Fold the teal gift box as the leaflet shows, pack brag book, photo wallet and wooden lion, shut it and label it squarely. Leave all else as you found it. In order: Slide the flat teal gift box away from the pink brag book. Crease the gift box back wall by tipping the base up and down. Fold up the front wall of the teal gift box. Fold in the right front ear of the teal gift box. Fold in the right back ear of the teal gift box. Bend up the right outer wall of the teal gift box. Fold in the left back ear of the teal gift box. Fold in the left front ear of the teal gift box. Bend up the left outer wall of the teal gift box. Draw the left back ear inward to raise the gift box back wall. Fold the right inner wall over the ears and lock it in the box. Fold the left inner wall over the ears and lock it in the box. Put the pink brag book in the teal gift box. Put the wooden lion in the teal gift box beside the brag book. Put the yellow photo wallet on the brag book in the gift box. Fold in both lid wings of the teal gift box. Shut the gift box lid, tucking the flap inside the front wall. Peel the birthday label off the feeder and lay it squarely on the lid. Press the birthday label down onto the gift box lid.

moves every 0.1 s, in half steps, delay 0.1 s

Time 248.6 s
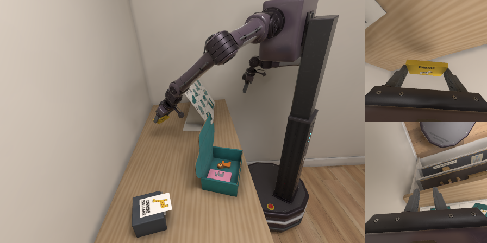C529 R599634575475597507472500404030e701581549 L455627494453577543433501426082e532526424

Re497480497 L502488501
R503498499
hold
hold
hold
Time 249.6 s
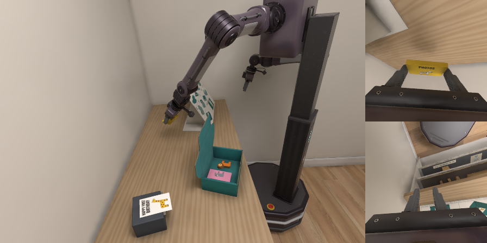C529 R599633575475597507472500404030e701578549 L474627487464577552439522424082e532510423

L607492482513496484500
L608490487510498487500
L609488489509498489500
L608486491508498490500
L607484493508498492500
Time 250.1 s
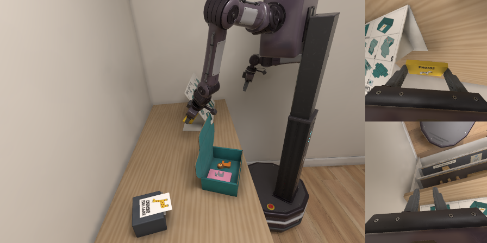C529 R599633575475597507472500404030e700578549 L504625483472576558445537425082e532499425

L607484489505498493500
L607486482502496494500
L605492473502496494500
L599498461502496496500
L587506443498494499500
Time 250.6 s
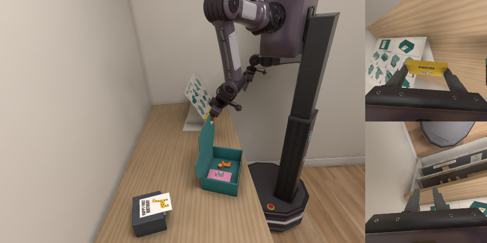C529 R599633575475597507472500404030e700578549 L532622476474576559450541424082e532497426

L574514427496492500500
L555522415495492502500
L537528407491492505500
L518532401488492508500
L503532399487490510500
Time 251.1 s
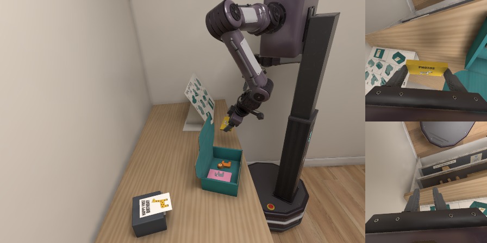C529 R599632575475597507472500404030e700578549 L545629452467579551454534418082e533509422

L490530400487490510500
L480528403486490512500
L471524403484490513500
L464522405483490515500
L456520408484492517500
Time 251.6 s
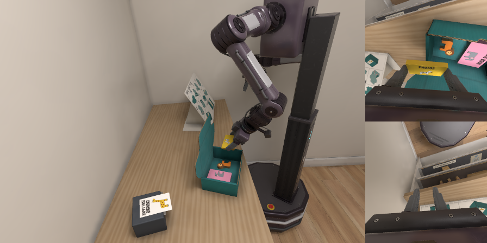C529 R599632575475597507472500404030e700578549 L538636425454581537459518410082e537519419

L449518409483492519500
L444516411483490519500
L445514420486490518500
L466508453491494511500
hold
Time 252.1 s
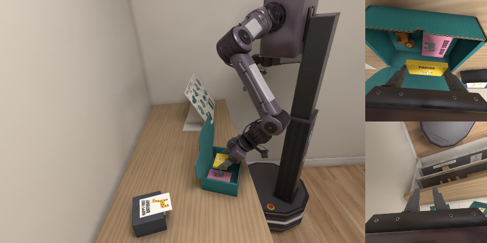C529 R599632575475597507472500404030e700578549 L525641404440576524464501407082e540527417

L500498500
hold
L501502503
L497526503
L492552503
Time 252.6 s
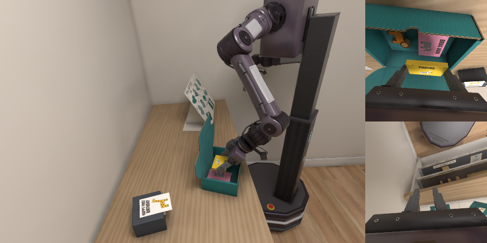C529 R599632575475597507472500404030e700578549 L524643404440576524464501407082e541528417

L495562502
L497560503
L498546504
L501530503497498501511
L502514501
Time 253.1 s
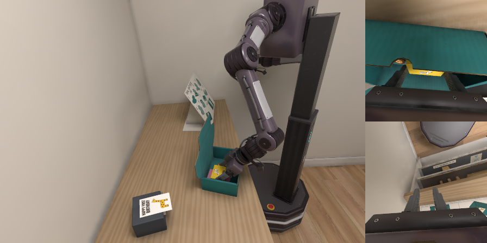C529 R599632575475597507472500404030e700578549 L523658404439576523465500406082e547540416

L502502501500500500500
hold
hold
hold
hold
hold
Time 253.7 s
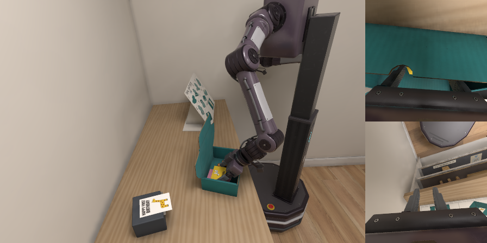C529 R599632575475597507472500404030e700578549 L523658404439576523465500406093e547540416

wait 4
L500500500
hold
hold
L507470499
L515440495
L523430492
L532434490500500500460
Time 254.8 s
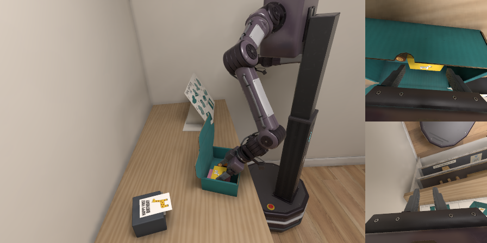C529 R599632575475597508472500404030e700578549 L525650403439576523465500406093e544533416

L540438478500500500460
L542446468500500500460
L526468479
L509490493502500501460
L500500500502500501464
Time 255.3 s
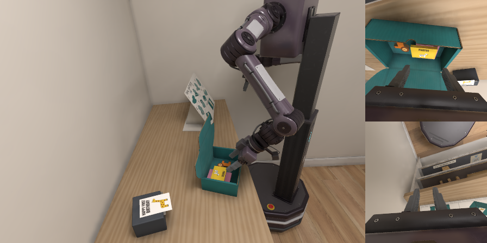C529 R600632575475597507472500404030e700578549 L533637398440576523465500406059e543529415

hold
L501498503
hold
hold
hold
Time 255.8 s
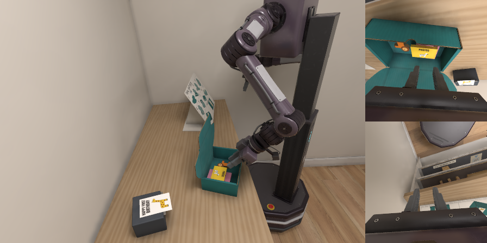C529 R599632575475597507472500404030e700578549 L533638398440576523465501406030e543529415

hold
L501498503
L500498504 B499501500
L500498506 B499501501
L500500506 B499502501
L501500507500502500500 B498502501
L501498509 B498502501
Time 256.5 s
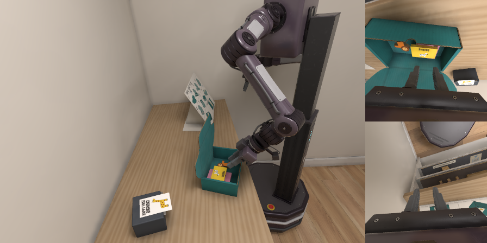C529 R599632574475597507472500404030e700578548 L533638398439576523465501406030e543528414

L500498511 B498502502
L499498513 B497503502
L498498514 B497504502
L499500513 B497504502
L498500514497502501500 B496504502
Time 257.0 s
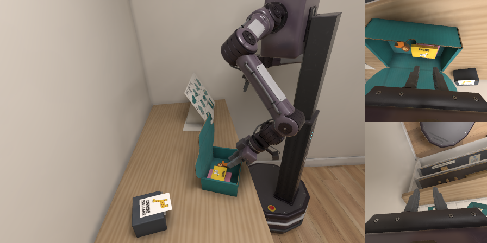C529 R599632572475597507473500404030e700578546 L533638398439576523465501406030e543527412

L497498516 B496504503
L498498519500502500500 B496504503
L498498519 B496505503
L496498520 B495506503
L495498522500502500500 B495506504
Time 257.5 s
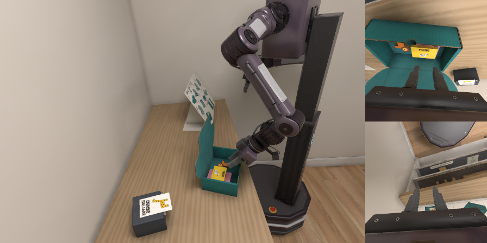C529 R598632568475597507474500403030e699578543 L533638398439576523465500406030e542525408

L497500523 B494506504
L498498523 B494506504
L497498525500502500500 B494506504
L495498526 B494507504
L494498528500502500500 B493507504
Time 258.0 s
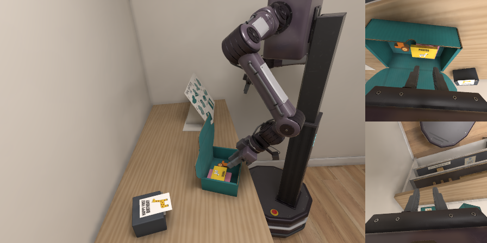C529 R597632563475597507475500403030e699578540 L533638398440576523465500406030e542523403

L494500528 B493508504
L495500529500502500500 B493508505
L495498529 B493508505
L494498531500502500500 B492508505
L495498533 B492509505
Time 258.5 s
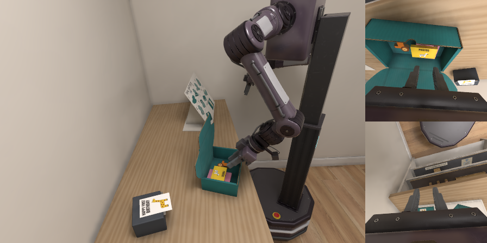C529 R596632556475597506477500403030e698578535 L533638398440576522465500406030e542521396

L494498535502502501500 B492509506
L495498533500504500500 B492509506
L494498535500504500500 B491509506
L493498537 B491510506
L493498537500502500500 B491510506
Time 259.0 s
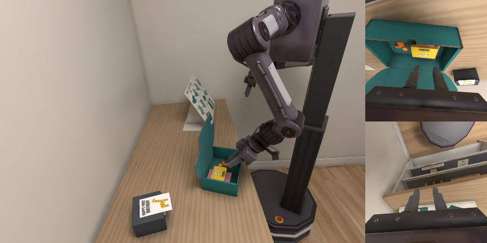C529 R595633549475597506479500402030e698578529 L533638398439576523465500406030e544519387

L494498537500504500500 B491510506
L493500539 B490511506
L493498539500502500500 B490511506
L493498539500502500500 B490511507
L492498541500502500500 B490511507
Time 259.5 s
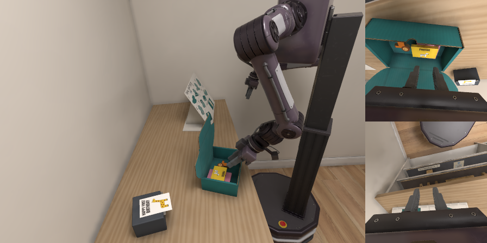C529 R594632540475597505482500402030e697578523 L533638398440576523465500406030e546517378

L493498542500504500500 B490511507
L493498542 B490511507
L493498542500504500500 B489511507
L491498543 B489512507
L492500542500502500500 B489512507
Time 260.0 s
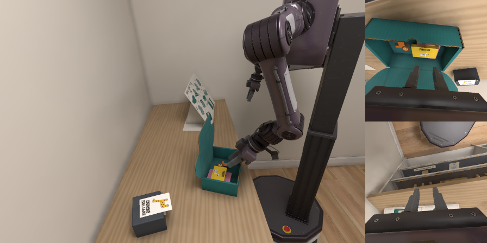C529 R593633530475597504484500401030e697578516 L533638398440576523464500407030e549517367

L493500544500502500500 B489512507
L492498544500504500500 B489512508
L493498547 B489512508
L491498546500502500500 B489512507
L491498546502504501500 B489513507
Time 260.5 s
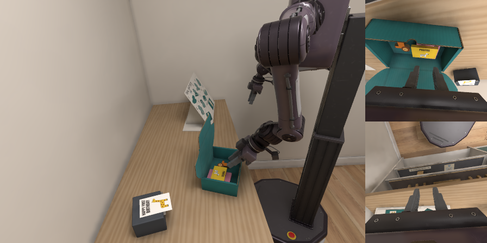C529 R592633520474597504487500401030e696578508 L533638399440576523465500406030e553518356

L493498545500504500500 B489513508
L491498544500504500500 B488512508
L491498547 B488512508
L493498548500502500500 B488513508
L491498547499504502500 B488513508
